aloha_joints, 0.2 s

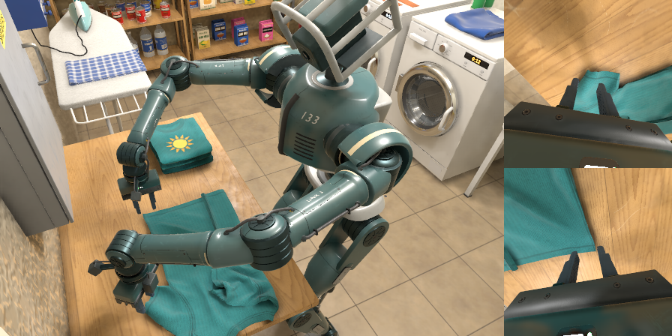R joints 90 31 -108 82 -88 72 -39, 525 -163 52, 1 0 -100, 100 -1 1, 35. L joints 91 18 -111 57 -77 74 -4, 594 150 68, 0 1 -100, -65 -76 0, 34. Torso joints 383. Base. Camera 548 682 928, -30 -67 -68, -91 41 0
[1.595, 0.309, -1.945, 0.986, -1.346, 1.284, -0.066, 0.31, 1.570, 0.538, -1.885, 1.427, -1.529, 1.252, -0.680, 0.32, 0.383, 0.000, 0.000, 0.000]

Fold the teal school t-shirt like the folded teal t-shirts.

[1.569, 0.304, -1.948, 0.977, -1.358, 1.263, -0.109, 0.31, 1.556, 0.530, -1.887, 1.415, -1.536, 1.242, -0.681, 0.32, 0.383, 0.000, 0.000, 0.000]
